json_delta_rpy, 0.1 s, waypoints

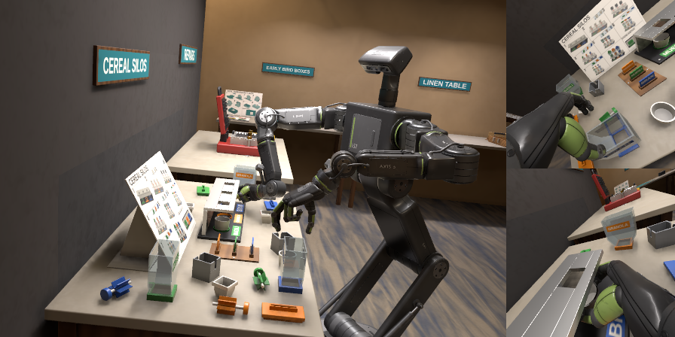R 452 -363 55, 80 -34 -49, -39 -92 0, 48, tips 15 14 124, 24 78 125, 7 76 125, -10 42 56, -22 41 51. L 535 312 181, 1 -1 -100, -90 43 -1, 68, tips 15 -5 124, 24 -88 125, 6 -88 125, -10 -40 66, -22 -39 59. Base. Camera 1152 1339 605, -41 -88 -22, -91 40 10

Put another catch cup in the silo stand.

{"right": {"position": {"x": 1.8, "y": -0.8, "z": -8.0}, "rotation": {"roll": -0.5, "pitch": 0.0, "yaw": 0.1}, "grip": 0.34, "thumb": {"thumb_x": 1.0, "thumb_y": 16.4, "thumb_z": -1.9}, "index": {"index_x": -0.5, "index_y": -8.9, "index_z": -1.0}, "middle": {"middle_x": -0.2, "middle_y": -8.0, "middle_z": -1.8}, "ring": {"ring_x": -0.2, "ring_y": 0.3, "ring_z": -0.4}, "little": {"little_x": 0.8, "little_y": -0.9, "little_z": 0.8}}, "left": {"position": {"x": -0.1, "y": 0.2, "z": 0.1}, "rotation": {"roll": 0.4, "pitch": 0.4, "yaw": -0.1}, "grip": 0.71, "thumb": {"thumb_x": -0.2, "thumb_y": -0.4, "thumb_z": 0.0}, "index": {"index_x": 0.0, "index_y": -0.2, "index_z": 0.0}, "middle": {"middle_x": 0.0, "middle_y": -0.2, "middle_z": 0.0}, "ring": {"ring_x": -0.1, "ring_y": -0.8, "ring_z": -0.5}, "little": {"little_x": 0.5, "little_y": -0.3, "little_z": -0.3}}, "base": {"forward": -0.1, "left": 0.1, "turn_left": 0.0}}
